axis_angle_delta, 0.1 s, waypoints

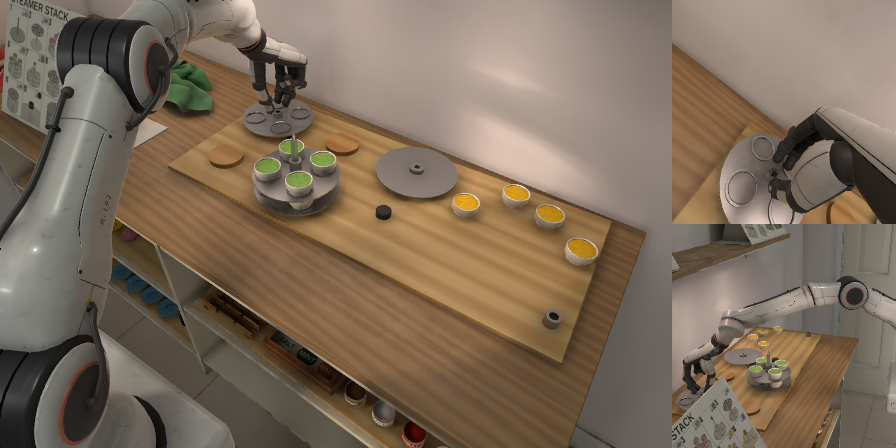R 834 341 919, 0 0 -100, 100 -1 0, 23, tips 22 44 177, 34 89 178, 9 89 178, -14 57 93, -31 55 84. Base. Camera 55 -348 1514, 60 39 -70, 55 -83 1

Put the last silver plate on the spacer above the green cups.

position: 0.1 0.0 -0.5; rotation: 0.28 -0.49 -0.82 0.7; gripper: 2.3; thumb: 0.0 0.0 -0.1; middle: 0.0 0.0 0.0; ring: 0.0 0.0 0.0; little: 0.0 0.0 0.0
base: 0.0 0.0 0.0
